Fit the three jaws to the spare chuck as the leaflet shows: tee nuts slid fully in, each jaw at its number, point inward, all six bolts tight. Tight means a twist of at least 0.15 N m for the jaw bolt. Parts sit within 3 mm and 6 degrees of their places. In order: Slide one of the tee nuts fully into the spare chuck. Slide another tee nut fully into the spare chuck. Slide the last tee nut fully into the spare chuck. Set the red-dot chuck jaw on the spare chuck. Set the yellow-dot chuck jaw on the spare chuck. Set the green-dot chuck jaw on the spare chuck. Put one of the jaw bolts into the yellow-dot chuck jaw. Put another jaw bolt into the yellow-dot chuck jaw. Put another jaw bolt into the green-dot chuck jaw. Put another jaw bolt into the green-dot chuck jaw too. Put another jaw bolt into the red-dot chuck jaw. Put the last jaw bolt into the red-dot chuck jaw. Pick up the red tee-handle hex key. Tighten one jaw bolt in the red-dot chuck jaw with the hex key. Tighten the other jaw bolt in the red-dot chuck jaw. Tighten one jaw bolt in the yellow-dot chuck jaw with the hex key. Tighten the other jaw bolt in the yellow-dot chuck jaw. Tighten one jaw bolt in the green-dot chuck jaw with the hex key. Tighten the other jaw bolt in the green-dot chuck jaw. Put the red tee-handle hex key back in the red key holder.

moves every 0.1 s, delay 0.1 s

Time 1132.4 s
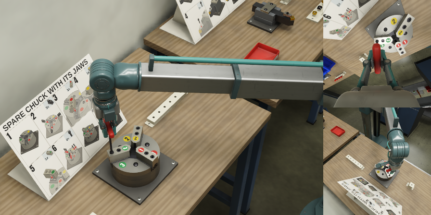C546 R456792506500600500597500523013e481738508

R500500500500574500500
R500500500500574500500
R500501500500575500500
R500501500500575500500
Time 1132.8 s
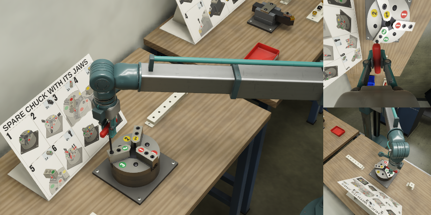C546 R456792506500600500574500432013e481738508

R500501500500574500500
R500501500500574500500
R500501500500574500500
R500501500500575500500
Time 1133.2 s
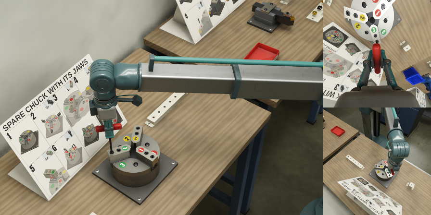C546 R457792506500600500507500400013e481738508

R500501500500575500500
R500501500500574500500
R500501500500574500500
R500501500500574500500
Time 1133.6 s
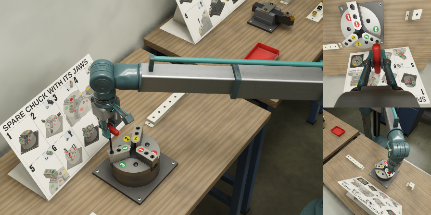C546 R457792506500600500421500439013e481738508

R500501500500575500500
R500501500500575500500
R500501500500574500500
R500501500500574500500
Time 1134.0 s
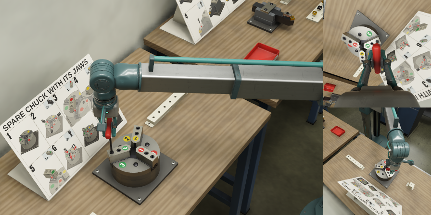C546 R457793506500600500401500510013e481738508

R500501500500574500500
R500501500500574500500
R500501500500570500500
R500501500500550500500
